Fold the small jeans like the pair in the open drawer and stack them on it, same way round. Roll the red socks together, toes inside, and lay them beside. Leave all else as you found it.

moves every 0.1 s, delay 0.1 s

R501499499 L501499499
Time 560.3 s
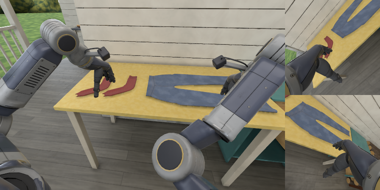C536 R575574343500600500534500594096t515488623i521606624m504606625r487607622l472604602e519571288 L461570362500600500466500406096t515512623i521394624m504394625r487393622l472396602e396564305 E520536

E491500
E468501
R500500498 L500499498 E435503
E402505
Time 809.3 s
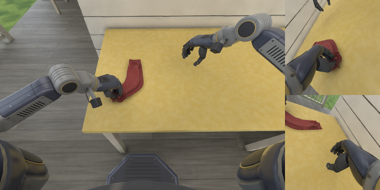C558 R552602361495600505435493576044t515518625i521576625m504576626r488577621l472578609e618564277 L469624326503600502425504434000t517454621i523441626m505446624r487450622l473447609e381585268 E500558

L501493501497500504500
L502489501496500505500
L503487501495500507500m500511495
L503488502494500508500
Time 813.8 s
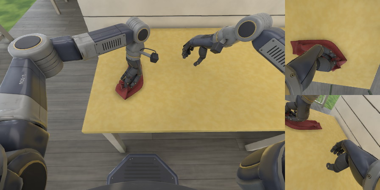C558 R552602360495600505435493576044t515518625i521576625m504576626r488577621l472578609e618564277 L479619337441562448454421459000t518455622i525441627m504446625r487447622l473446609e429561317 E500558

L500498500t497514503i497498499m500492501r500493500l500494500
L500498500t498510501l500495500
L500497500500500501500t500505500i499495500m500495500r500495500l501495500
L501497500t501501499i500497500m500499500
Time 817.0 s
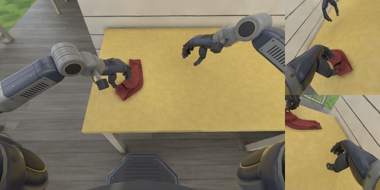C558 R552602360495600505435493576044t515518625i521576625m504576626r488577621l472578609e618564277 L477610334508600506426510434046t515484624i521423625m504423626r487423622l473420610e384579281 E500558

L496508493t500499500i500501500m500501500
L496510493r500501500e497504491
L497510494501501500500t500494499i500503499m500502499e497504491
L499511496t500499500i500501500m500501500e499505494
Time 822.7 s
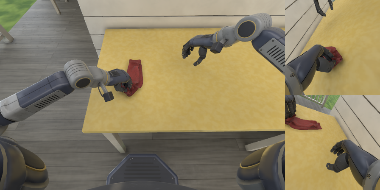C558 R552602360495600505435493576044t515518625i521576625m504576626r488577621l472578609e618564277 L479623334508599508424511435000t520452620i521439626m504445624r487446621l473444610e386587278 E500558

Lt501471482i497527488
hold
Lr500501500
Lm501508497l500501500
L500500500
L500499500498500501500i499528488
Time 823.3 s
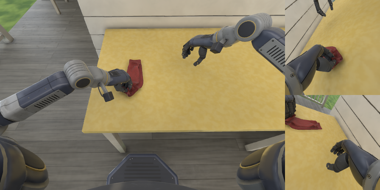C558 R552602360495600505435493576044t515518625i521576625m504576626r488577621l472578609e618564277 L479623334508599507424511435000t520452620i521438626m504447623r487448622l473446610e386587278 E500558

L500498500497499503500
L500495501496498505500r500501500
L501492502494498506500t502470481i499529488
L502490502493498508500l500501500
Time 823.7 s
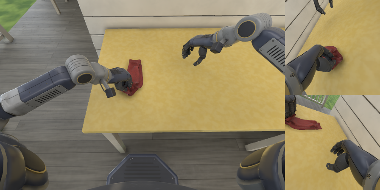C558 R552602360495600505435493576044t515518625i521576625m504576626r488577621l472578609e618564277 L479622334503600502425503434000t520452620i520438626m504447624r487448622l473446610e387584281 E500558

L503489503492498509500m501508496
L505491504490498511500i498529487m501509496r500501500l500502500
L505492505488497512500t501469480
L506493505488497512500
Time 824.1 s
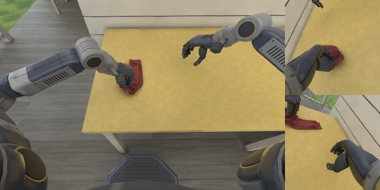C558 R552602360495600505435493576044t515518625i521576625m504576626r488577621l472578609e618564277 L480617335486598485429479432000t520452621i522439627m505448624r487449622l473448610e396573298 E500558

L506495506488497512500i497530487r500501500
L506496507488497513500m499509495
L506498507488496513500
L505500507488496512500t501468479e533487520
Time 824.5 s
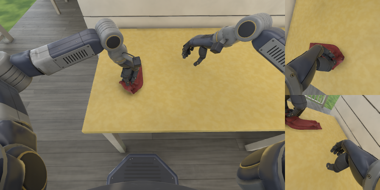C558 R552602360495600505435493576044t515518625i521576625m504576626r488577621l472578609e618564277 L482615338469589466439454435000t521452621i523439627m504451623r487450622l473448610e409565309 E500558

L504501507488496511500e533490517
L504503508488496511500r500501500e534492515
L505505508488495510500
L505505508489496509500
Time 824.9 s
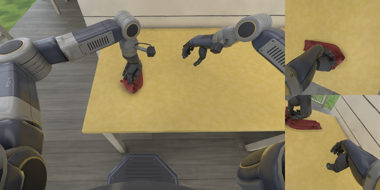C558 R552602360495600505435493576044t515518625i521576625m504576626r488577621l472578609e618564277 L483616340459576450451435441000t521452621i523439627m504452622r487451622l473448610e420562314 E500558

L503506507490497508500
L502506505492497507500
L501505504494497506500
L501504503495498504500
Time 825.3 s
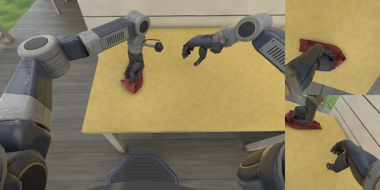C558 R552602360495600505435493576044t515518625i521576625m504576626r488577621l472578609e618564277 L485618343454563437462422450000t520452621i523439627m504452622r487451622l473448610e433562318 E500558

L500503502497499503500
hold
L500500499500500500500
Li496530486
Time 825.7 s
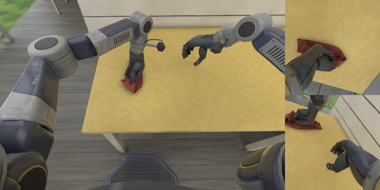C558 R552602360495600505435493576044t515518625i521576625m504576626r488577621l472578609e618564277 L485619344453558434466419452000t520452621i523439627m504452622r487451622l473448610e438563318 E500558

hold
L499500499500500500500
Lt501468480
L499499499t499477487i497524490m501502499r500498500l500499500
L499498500t496497498i498512495m501495501r500493500l500495500
L499497500t495511503i498504498m500490503r501492500l499490500
L499497499t494513503m500490503r500492500l500492500
L499497499t494516503i499500499m500489503r500493500l500494500
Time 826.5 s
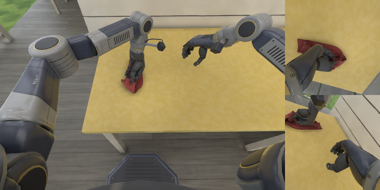C558 R552602360495600505435493576044t515518625i521576625m504576626r488577621l472578609e618564277 L485619344453558434466419453000t518458623i521440626m504445624r488444621l472441610e439562319 E500558

L499497500l500496500
L499496500t500506500i500495500m500496500r500495500l500495500
L500496500
L501496503501500499500i500497500m500498499r500497500l500497500
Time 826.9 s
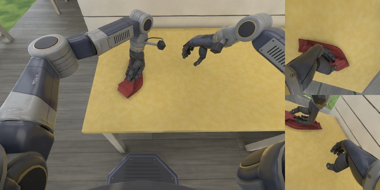C558 R552602360495600505435493576044t515518625i521576625m504576626r488577621l472578609e618564277 L485618344453558434466419453017t514470625i521439625m504437626r487438621l473436610e439562319 E500558

L503495506503500498500t501502500i500497500m500497500r500497500l500497500
L505494508503500498500m500498500
L505494509503500497500t500503500i500497500m500497500r500497500l500497500
L504493506506499496500m500498500
